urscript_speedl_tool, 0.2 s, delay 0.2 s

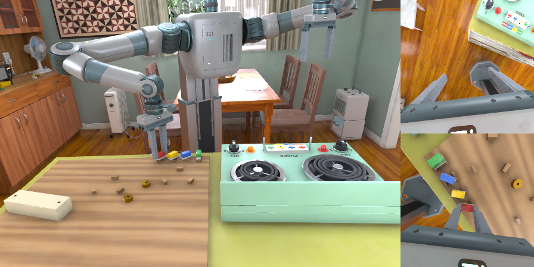R -180 466 895, 0 100 0, -67 0 -74, 34. L 475 177 1143, 0 100 0, -88 0 -47, 128. Base. Camera 507, -2 40 92, 100 5 0

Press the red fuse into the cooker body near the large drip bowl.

speedl(in_tool([0.042, -0.031, -0.180, 0.00, 0.01, -0.06]), a=5) # right
rq_move(255) # right
speedl(in_tool([0.000, 0.000, 0.000, 0.00, 0.00, 0.00]), a=5) # left
rq_move(0) # left
set_base([0.000, 0.000, 0.00])
